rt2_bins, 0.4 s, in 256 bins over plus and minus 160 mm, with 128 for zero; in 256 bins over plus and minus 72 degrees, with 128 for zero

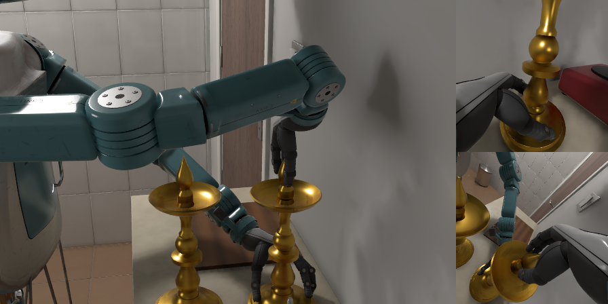R 594 -114 277, -1 0 -100, -5 100 0, 38, tips 15 20 124, 24 73 125, 7 73 126. L 596 -113 27, 4 -75 -66, -100 2 -9, 83, tips 19 1 125, 21 -96 126, 6 -98 125. Base. Camera 453 -990 648, 4 93 -35, 100 -5 0

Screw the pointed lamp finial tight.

0 129 128 128 128 128 128 155 128 128 128 128 128 128 128 128 128 128 128 128 128 128 128 38 128 128 128 128 128 128 128 128 128 128 128 128
